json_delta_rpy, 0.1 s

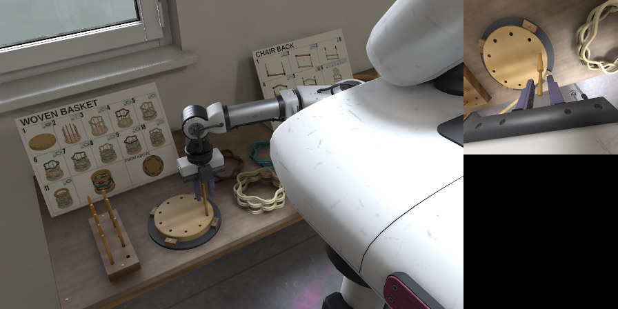R 682 111 109, -1 -1 -100, -10 -99 1, 26. Base. Camera -59 389 813, 72 -36 -59, -47 -88 -5

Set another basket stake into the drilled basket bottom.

{"arm": {"position": {"x": -0.1, "y": 0.1, "z": 10.6}}}
